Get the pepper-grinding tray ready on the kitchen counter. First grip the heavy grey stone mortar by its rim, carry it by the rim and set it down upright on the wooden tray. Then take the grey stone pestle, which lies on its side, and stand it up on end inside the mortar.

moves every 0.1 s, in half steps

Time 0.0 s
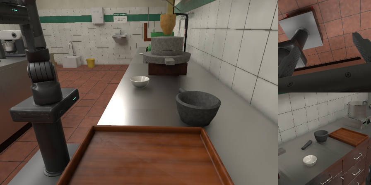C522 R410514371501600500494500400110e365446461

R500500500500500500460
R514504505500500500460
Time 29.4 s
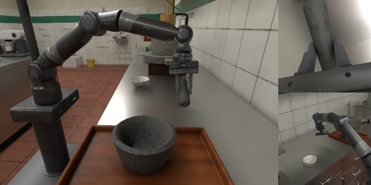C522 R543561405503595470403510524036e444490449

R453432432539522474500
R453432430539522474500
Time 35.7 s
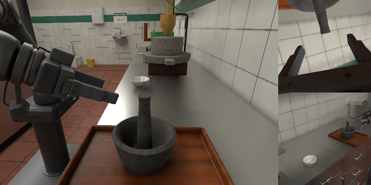C522 R482527332579546540455500589090e384483393

done
